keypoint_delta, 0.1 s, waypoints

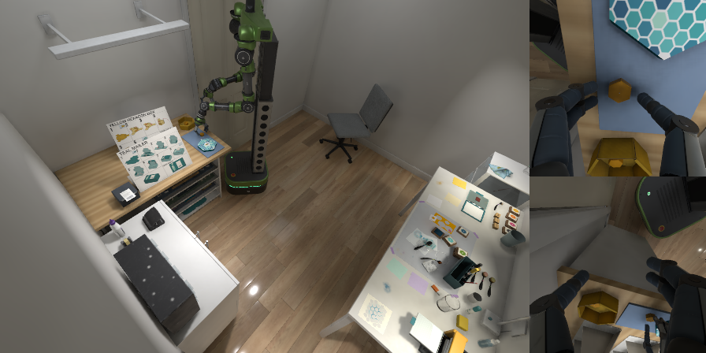R -394 1317 1932, -13 98 -11, 94 8 -33, 80, tips 0 -50 145, 12 48 147, -12 48 146. L -399 1374 1630, 4 100 4, -70 5 -72, 55, tips 0 37 146, 12 -35 147, -12 -35 147. Base. Camera 2278, 7 76 65, 100 -10 0

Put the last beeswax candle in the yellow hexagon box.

R498500500498501503507500500t500500500i500500500m500500500 L498515500509499507496499493t500495500i500506500m500505500 B500500500
